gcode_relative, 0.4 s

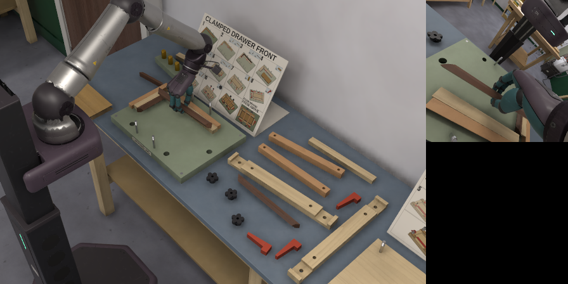R 517 5 101, 0 0 -100, -100 -7 0, 9, tips 14 34 124, 24 59 125, 6 59 125, -10 43 56, -22 42 51. Base. Camera -384 -1201 1440, 46 53 -71, 75 -66 0

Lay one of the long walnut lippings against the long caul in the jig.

G91 G1 X0.2 Y-2.4 Z-12.6 A0.1 B-0.2 C-0.9 S0.0
